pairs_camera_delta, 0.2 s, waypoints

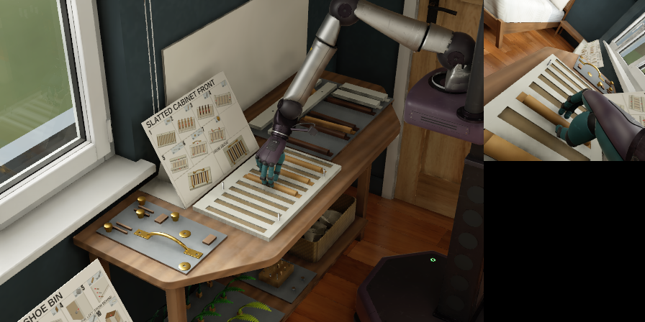R 98 61 2345, -2 84 54, -55 44 -71, 20, tips 15 31 124, 24 66 126, 6 65 125, -10 43 56, -22 42 51. Base. Camera 1382, -1 -83 -55

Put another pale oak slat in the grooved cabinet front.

position x=+17 y=-36 z=+13 grip=+1 thumb thumb_x=+0 thumb_y=-1 thumb_z=+0 index index_x=+0 index_y=+0 index_z=+0 middle middle_x=+0 middle_y=+0 middle_z=+0 ring ring_x=+0 ring_y=-2 ring_z=+4 little little_x=+0 little_y=+0 little_z=+3 | base forward=+0 left=+0 turn_left=+0.0
